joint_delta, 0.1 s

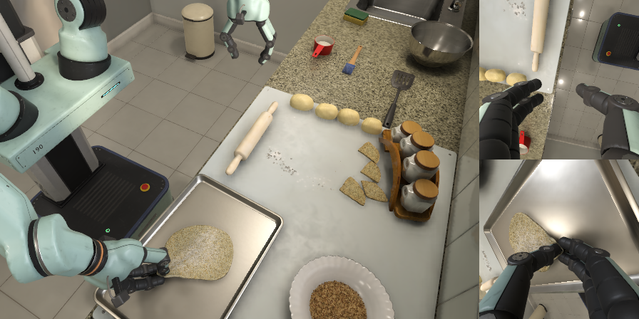R joints 10 40 -7 83 3 50 86, 726 -309 30, 29 37 -88, -55 -70 -47, 0, tips 0 -8 178, 15 8 180, -15 9 179. L joints 8 25 12 86 -50 81 4, 625 310 180, 7 0 -100, -96 -26 -7, 62, tips 0 43 176, 15 -41 178, -15 -41 178. Torso joints 502. Camera 983 -451 735, -27 56 -78, 88 47 2

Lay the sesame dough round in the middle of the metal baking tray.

R495501498496498503504500t500493498i500507498m500507498 L500500500500500500500501t500500500m500500500
